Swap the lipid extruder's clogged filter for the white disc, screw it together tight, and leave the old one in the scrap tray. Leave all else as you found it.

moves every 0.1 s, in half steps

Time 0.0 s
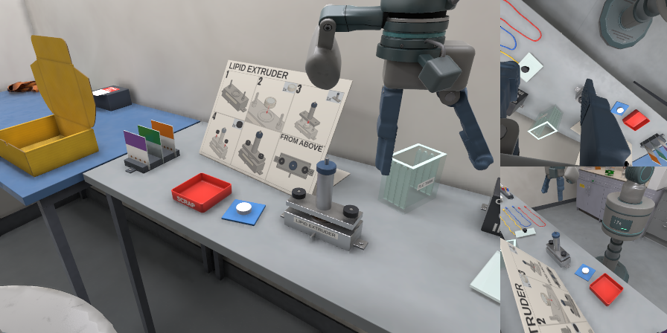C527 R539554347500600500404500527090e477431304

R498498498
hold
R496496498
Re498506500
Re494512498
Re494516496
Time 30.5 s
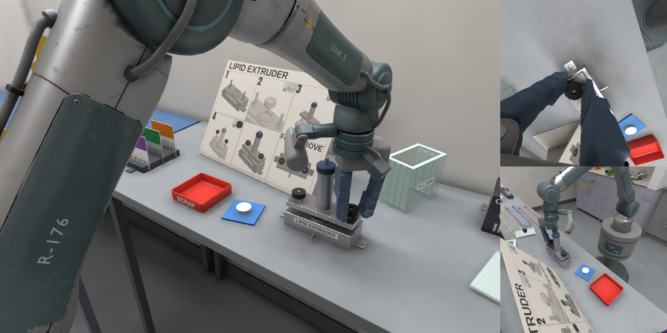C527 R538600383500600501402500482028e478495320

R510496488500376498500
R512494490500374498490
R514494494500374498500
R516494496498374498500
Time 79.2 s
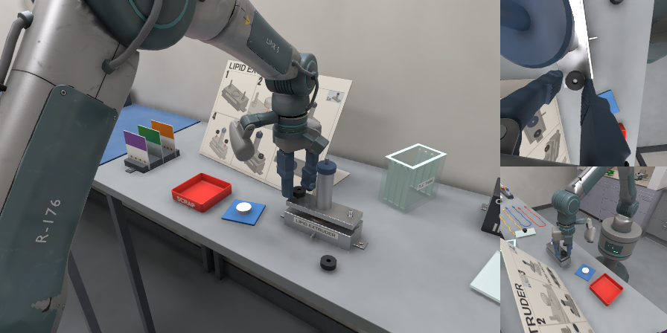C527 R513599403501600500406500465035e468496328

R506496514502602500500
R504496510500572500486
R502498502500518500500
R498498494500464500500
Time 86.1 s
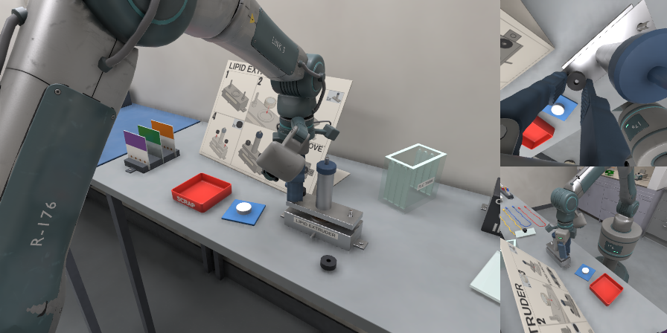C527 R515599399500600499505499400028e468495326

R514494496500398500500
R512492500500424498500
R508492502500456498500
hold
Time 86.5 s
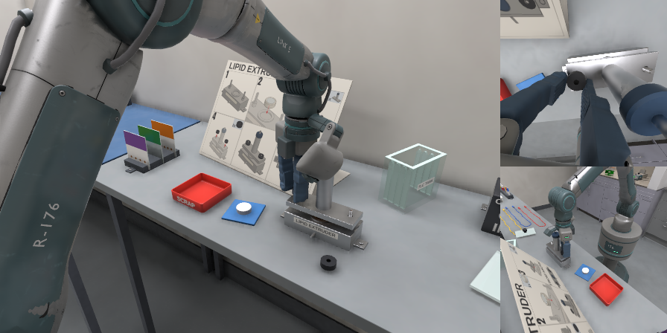C527 R517598398500600499550499413028e470495326

hold
hold
R500480504
R498466502
R488462490
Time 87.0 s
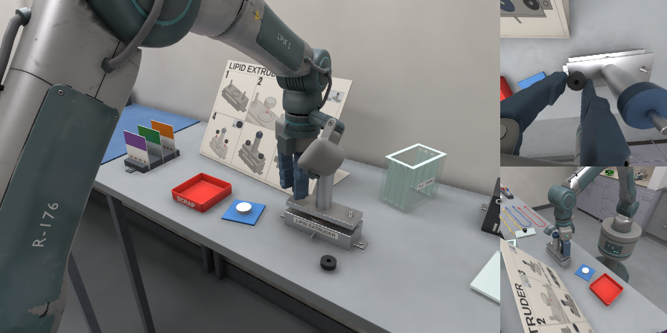C527 R517596398500600499550499413028e469494326

R474472474
R453486449502502500500
R439498435
R439518433500502500500
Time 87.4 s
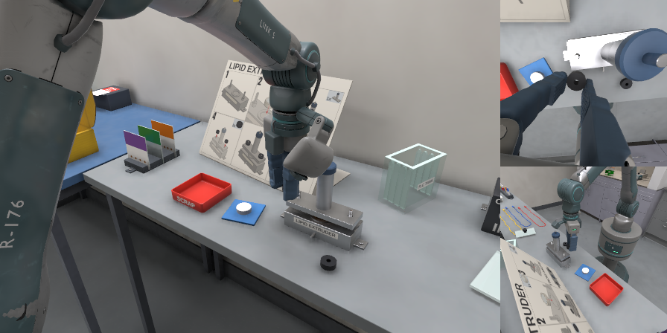C527 R510593390500600501549500413028e463487317

R449540445
R465564461
R476576476
R488576486
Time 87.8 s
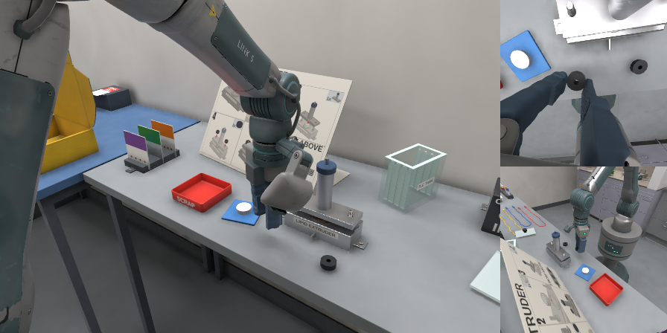C527 R502604382500600500549500413028e460486315

R494566494
R498546496
R498528498
R498512498
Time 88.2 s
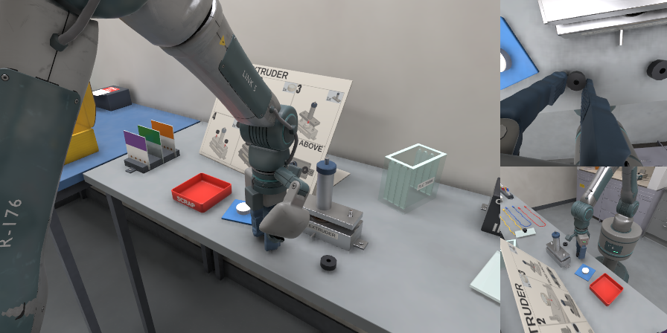C527 R502615381500600500549500413028e463489319

hold
hold
R498498500500500500500
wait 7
R498498498500500500511
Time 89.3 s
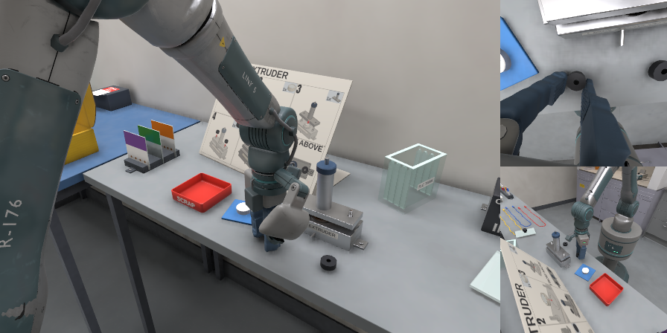C527 R502615381500600500549500413028e463489319

hold
R498500498
R500500498
hold
hold
R500500496
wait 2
R502486494
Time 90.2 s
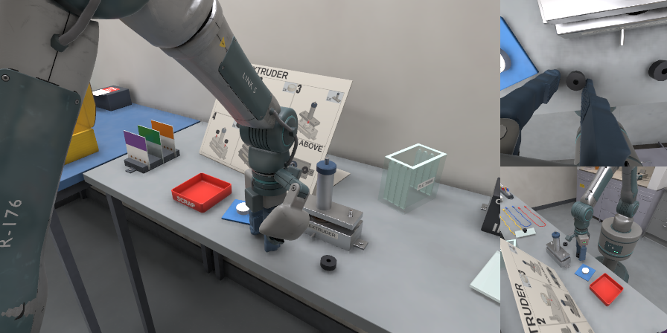C527 R501615381500600501549500413040e463489319

R502466492500502500500
R504430494502512498500
R504404500504524496514
R508382504508540496500
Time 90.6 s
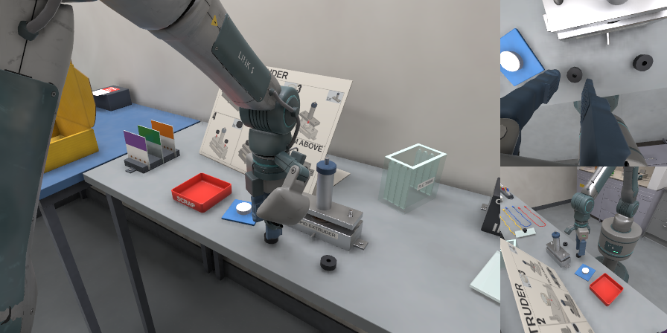C527 R503604380501600502542501409040e460485313

R510378506510554496500
R514384506514566496500
R514400508516574498500
R516424508520584500500
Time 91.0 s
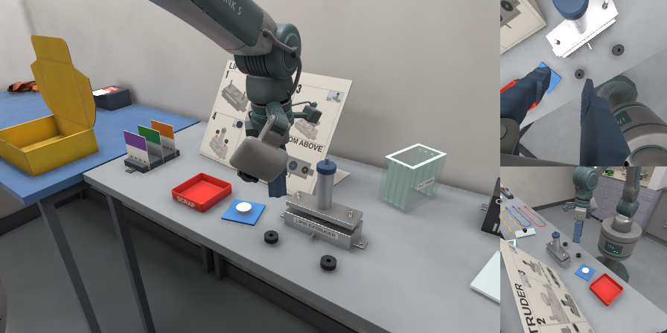C527 R505582382506599509500509400054e453480302

R518444512524594500500
R520468512528604504500
R522484512532610509500
R524494512538612513500
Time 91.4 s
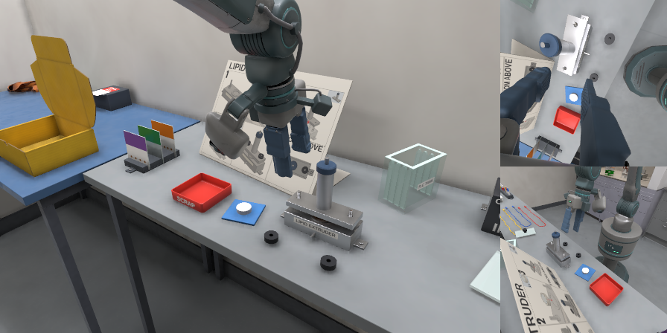C527 R509574384513597519444523420054e451478297

R524496512540612515500
R524496512544612519500
R524496512546610521500
R522496512548604523500
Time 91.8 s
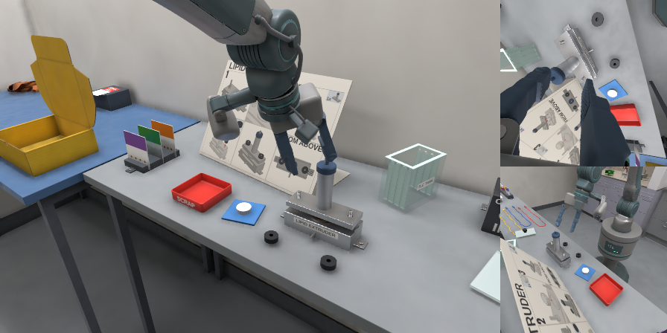C527 R515574387523591533403525501054e449477294

R520496512546596525500
R516496508540576523500
R512494506530552516500
R504496502516528508500
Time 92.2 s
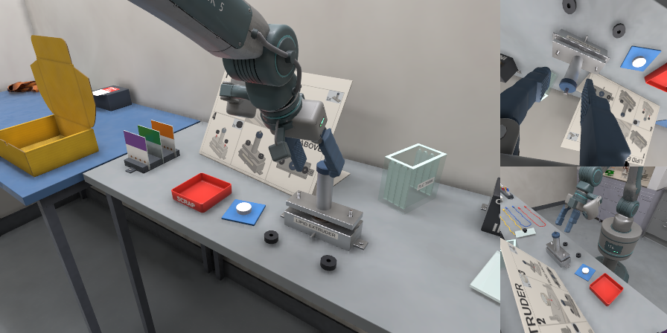C527 R518574389530586541415505552054e448476293

R500496500
hold
hold
R506514506
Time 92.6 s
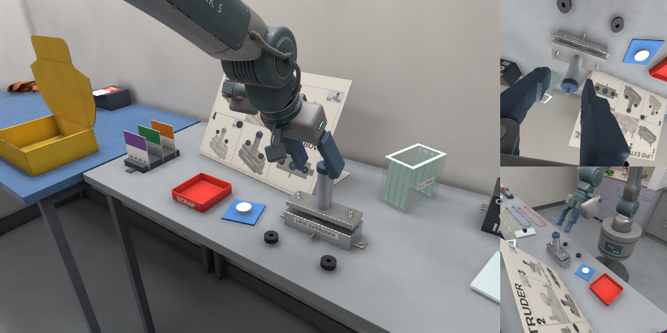C527 R518574390532585543419500559054e448476293

R514534516
R524558528
R527566532500500500488
R524560526
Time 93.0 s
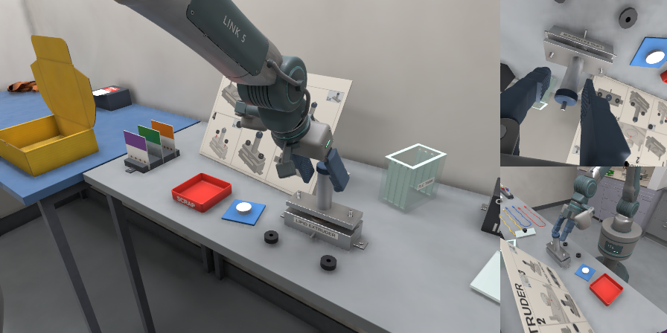C527 R523585396531585542419500559053e455479301

R520544518
R516528510
R514522506
R508512504
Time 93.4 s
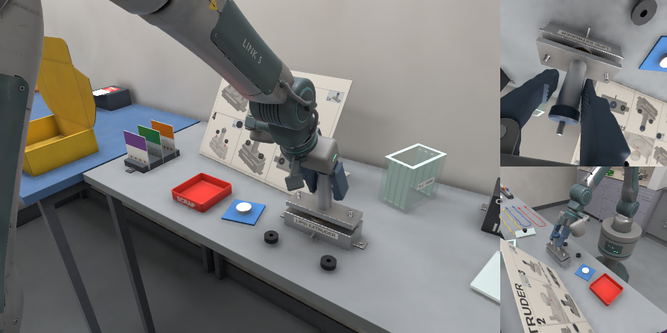C527 R527592398531585542419500559042e459482307

hold
hold
hold
R498498498500502500475
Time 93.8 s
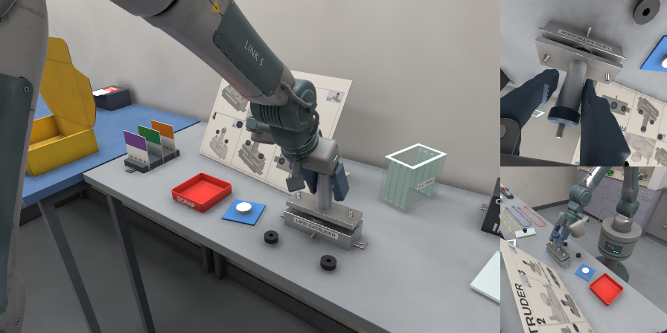C527 R527592398531585543419500559042e460483308

hold
hold
hold
hold
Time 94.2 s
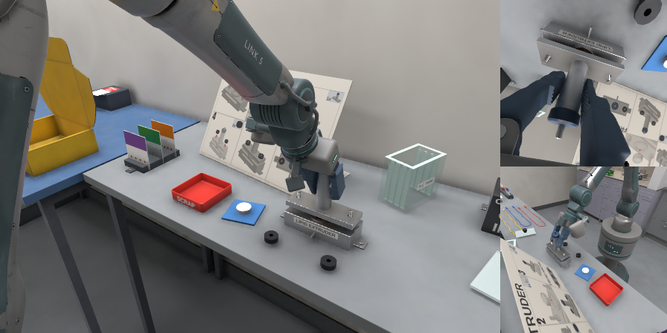C527 R527592398533585542420502560032e460483308

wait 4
R496496500
hold
hold
R494482500
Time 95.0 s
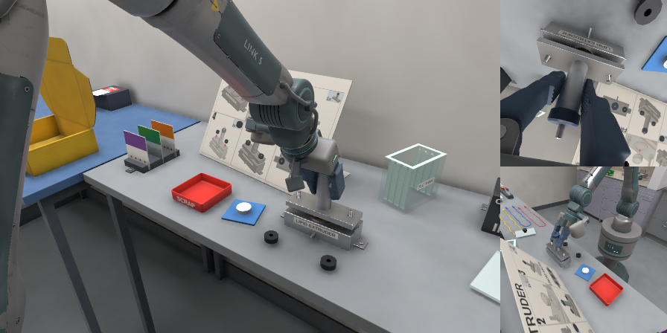C527 R527592398533585542420502560032e460483308

R494466500
R496444500
R498428498
R510434482502504498500
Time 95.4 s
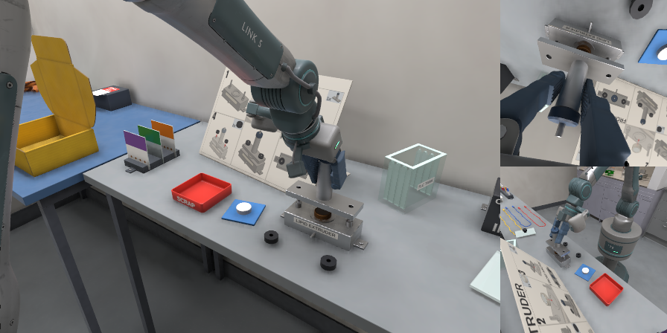C527 R527584398531585542420500560032e458481305

R531454460502508496500
R551468433500514496500
R565482417500518496500
R569490411500522498500
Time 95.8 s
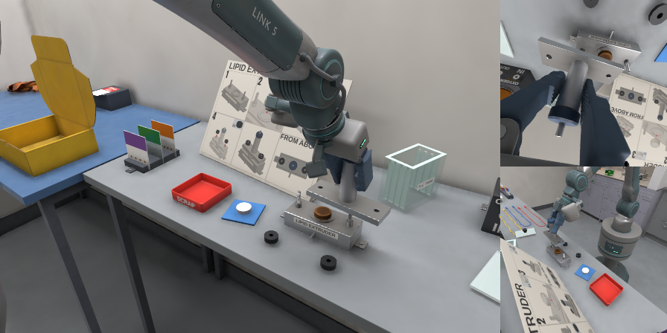C527 R536580387535585540425500566032e457479299

R569504411498522498500
R567510415498522496500
R567518415498522496500
R565524415498522496500
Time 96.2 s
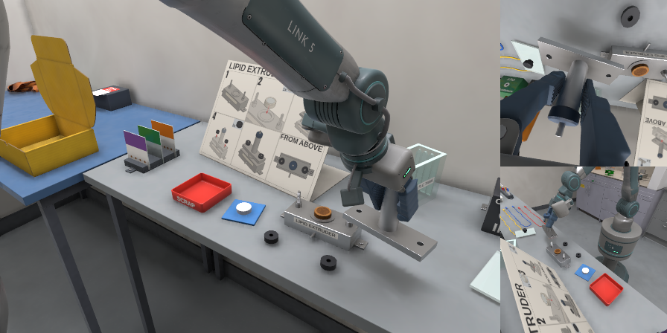C527 R552585368542584533437501578032e461480296

R563528417498520498500
R551534431498516498500
R539540447498512498500
R520552470498508498500
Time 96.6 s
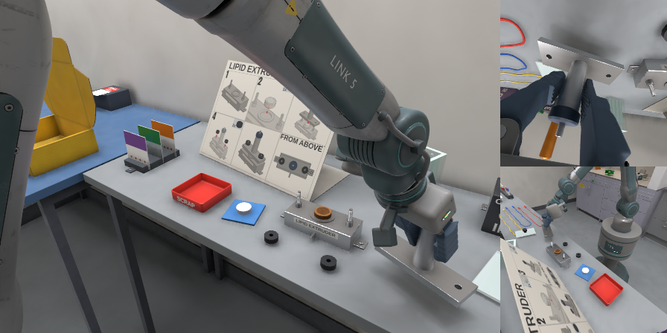C527 R562594356546584528446502584032e468482296

R508556486
R498548496
R496530498
R496514498
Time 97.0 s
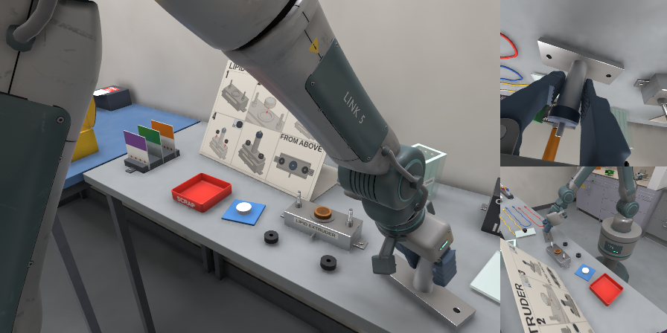C527 R563604356546584527447502585032e473485299

R496510498
hold
hold
R498492498500500500500
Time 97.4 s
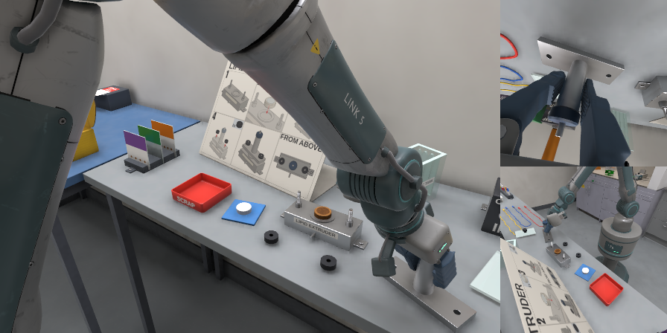C527 R563604355547584527447503585032e474485300

hold
hold
hold
hold
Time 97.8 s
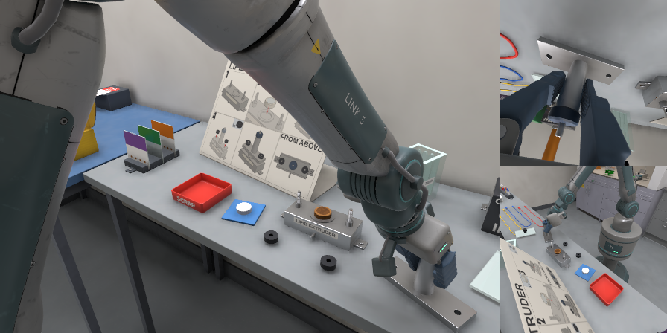C527 R563604355547584527447503585032e474485300

R496492498
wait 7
R498496498500500500522
R498502500
R496508500502500500500
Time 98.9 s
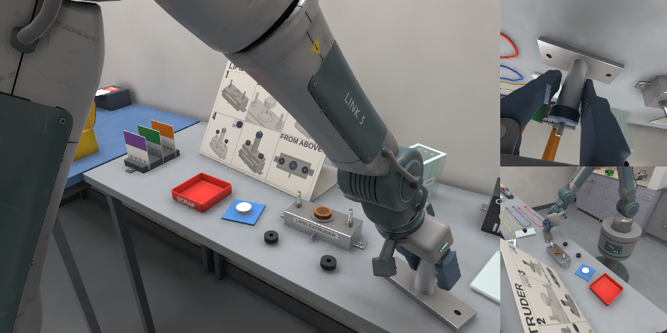C527 R563604355547584527447503585048e474485300

hold
R496504500
hold
hold
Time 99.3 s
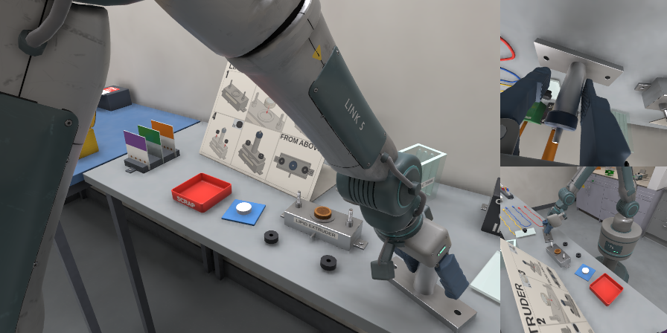C527 R563606356547584527447502585054e475486300

R496498500
hold
hold
hold
R488484500
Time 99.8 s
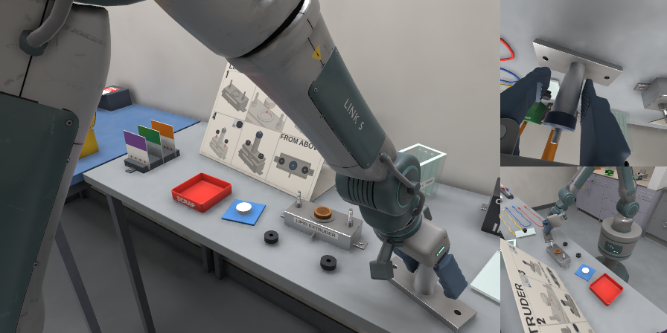C527 R563606356547584527447502585054e475486300

R478470500
R464446491
R458432483
R450424487
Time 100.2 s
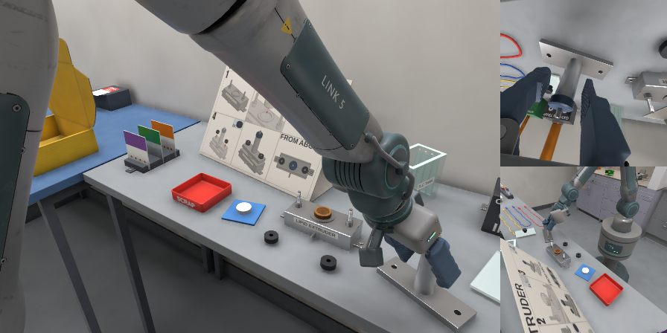C527 R558599355547584527447502585054e466481296

R446434507502496502491
R445462547504490504500
R447488583504486506500
R446504605506486506500
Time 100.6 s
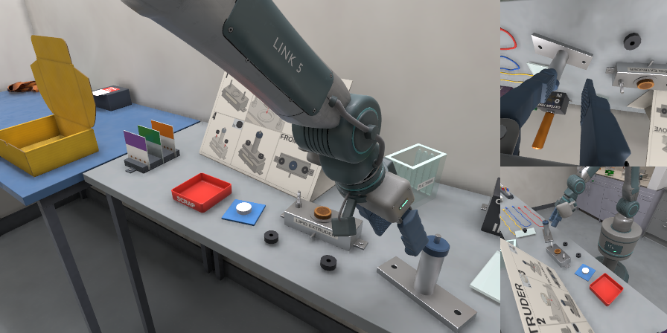C527 R548589359545584531443500582045e459478293

R444506609506486506500
R442506607508486506500
R444504607506486506500
R444506605506486506500
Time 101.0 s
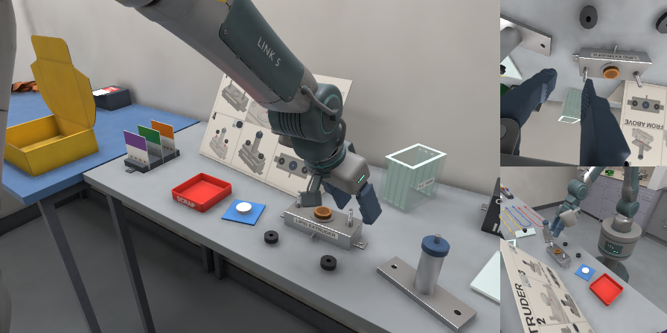C527 R536590383537585538435494576045e460481301

R448506601506488506500
R459518577506492506500
R473530550504494504500
R486538522
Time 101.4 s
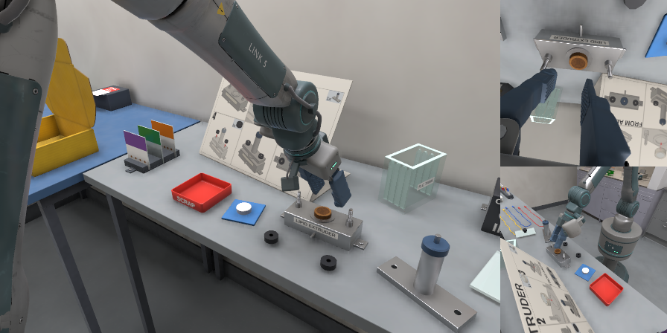C527 R528594399532585542431490572045e461484310

R494536506
R498524498
hold
hold
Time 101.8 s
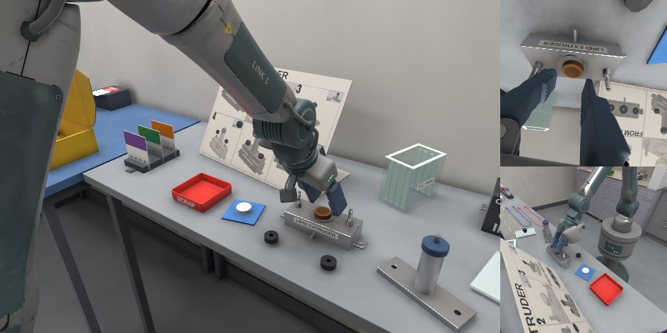C527 R527600400531585543431490571045e463485312

hold
hold
hold
R500498498
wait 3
R498500498
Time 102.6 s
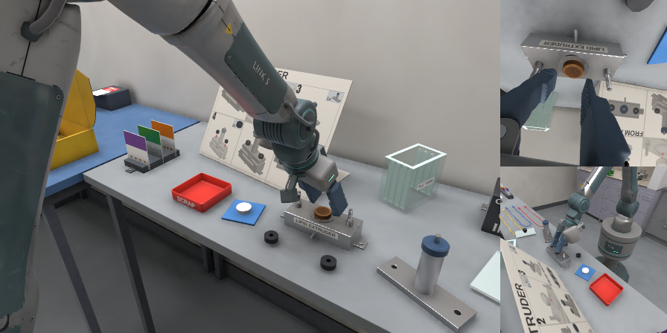C527 R528600400531585543431490571045e463485312

R500504498
R500508498
R500508498
R498508498
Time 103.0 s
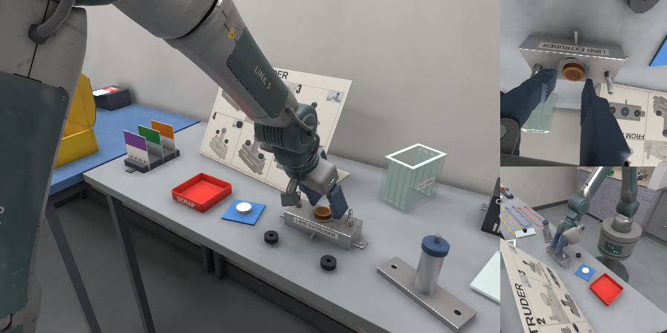C527 R528602400531585543431490571045e464486313

R498508498
R498510498
R498510498
R498506498
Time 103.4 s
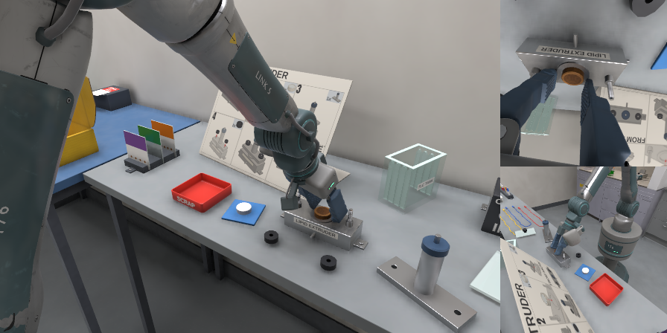C527 R528604400531585543431490571045e465487314

R498498498
hold
hold
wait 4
R500496496500502500500
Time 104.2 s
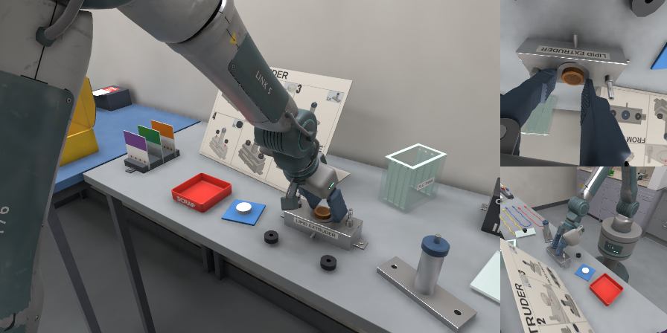C527 R528604400531585543431490571045e465487314

R502496494
R502496494500502500500
hold
R498496500500502500484
